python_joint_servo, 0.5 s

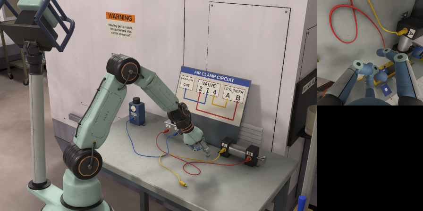R joints 18 19 114 -38 17 63, 495 -218 100, 35 -34 -87, 62 -62 49, 38, tips 0 29 102, 23 13 147, -23 13 147. Torso joints 278. Base. Camera -734 -939 958, 72 57 -40, 62 -78 -1
arm.servo_j([0.307, 0.336, 1.981, -0.671, 0.302, 1.094])
arm.gripper.move(0.038)
arm.move_thumb(0.000, 0.029, 0.102)
arm.move_index(0.023, 0.013, 0.147)
arm.move_middle(-0.023, 0.013, 0.147)
torso.move(0.278)
base.move(0.000, 0.000, 0.000)

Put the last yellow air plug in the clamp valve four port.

arm.servo_j([0.221, 0.297, 2.052, -0.699, 0.668, 1.893])
